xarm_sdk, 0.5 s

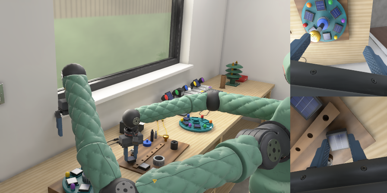R 657 386 37, 0 0 -100, 13 99 0, 39. L 546 715 309, 0 0 -100, 0 100 0, 110. Base. Camera -465 1154 804, 76 -57 -31, -59 -81 4
right.set_servo_cartesian([656.9, 386.1, 36.6, -179.8, 0.2, 172.3])
right.set_gripper_position(301)
left.set_servo_cartesian([545.8, 715.3, 309.2, 180.0, -0.1, -179.9])
left.set_gripper_position(850)
base.move(0.0, 0.0, 0.0)

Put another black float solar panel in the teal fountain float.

right.set_servo_cartesian([674.0, 307.3, 106.0, -179.9, 0.3, 172.3])
right.set_gripper_position(255)
left.set_servo_cartesian([545.6, 714.4, 310.0, 179.9, 0.0, -179.9])
